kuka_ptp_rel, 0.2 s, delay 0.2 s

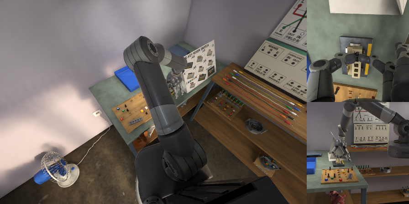R joints -15 54 -51 103 49 55 77, 610 -217 60, 14 -1 -99, -93 -35 -13, 3, tips 0 -15 158, 30 100 175, 0 11 161, -30 95 176. Torso joints 769. Camera 21 134 829, 54 -18 -82, -31 -95 0

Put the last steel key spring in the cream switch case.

GRIP(6.1)
SET_thumb({thumb_x 0.0, thumb_y -3.1, thumb_z 1.0})
SET_middle({middle_x 0.0, middle_y 4.0, middle_z 1.1})
